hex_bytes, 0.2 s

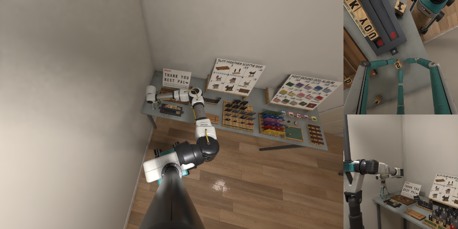R -172 1112 521, 0 100 0, -94 0 -35, 35, tips 0 -24 200, 21 12 199, -21 12 200. Base. Camera 1145, 0 93 36, 100 0 0

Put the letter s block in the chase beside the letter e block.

7FD805841800800800DB880081A8007E27EF80080D7F3800800800800
